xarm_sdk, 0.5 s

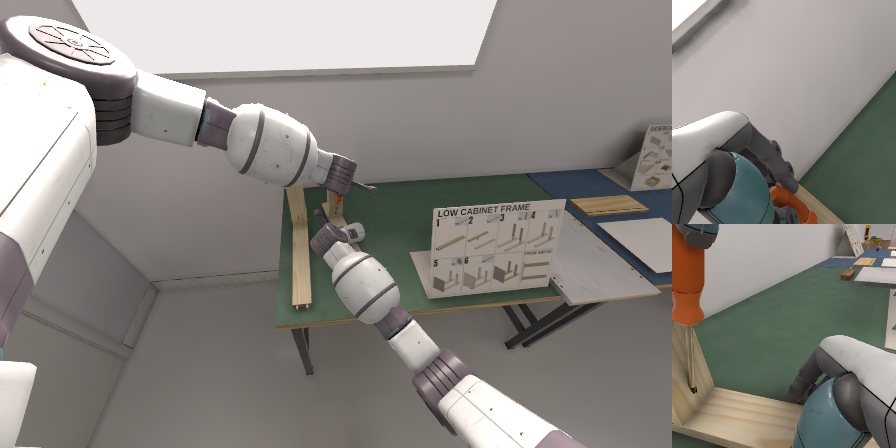R 752 -12 820, 50 21 -84, 38 -93 0, 34, tips 22 20 153, 22 94 155, 9 55 79. L 799 9 1022, 31 12 -94, -95 14 -29, 13, tips 21 -42 152, 34 -74 154, 9 -76 154. Base. Head 2 46. Camera 123 4 1538, 70 2 -72, 4 -100 0
right.set_servo_cartesian([751.7, -12.0, 819.8, -179.8, -33.1, 22.1])
right.set_gripper_position(243)
right.move_thumb(22.2, 20.3, 152.9)
right.move_index(22.0, 94.0, 154.7)
right.move_middle(8.7, 55.5, 79.0)
left.set_servo_cartesian([798.5, 8.6, 1021.9, -162.9, 9.2, -95.8])
left.set_gripper_position(93)
left.move_thumb(20.9, -41.7, 152.3)
left.move_index(34.5, -73.9, 154.0)
left.move_middle(8.7, -76.5, 154.3)
base.move(0.0, 0.0, 0.0)
head.move(2.1, 45.9)

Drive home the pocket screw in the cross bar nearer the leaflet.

right.set_servo_cartesian([752.2, -12.7, 818.8, -179.4, -33.0, 21.9])
right.set_gripper_position(135)
right.move_thumb(24.2, 49.4, 146.9)
right.move_index(25.9, 65.4, 147.5)
right.move_middle(8.6, 54.7, 79.6)
left.set_servo_cartesian([786.1, 5.9, 1040.2, -160.8, 2.8, -78.5])
left.set_gripper_position(3)
left.move_thumb(14.9, -65.9, 142.9)
left.move_index(32.4, -64.4, 150.3)
left.move_middle(8.7, -60.5, 147.5)
base.move(0.1, 0.1, 0.0)
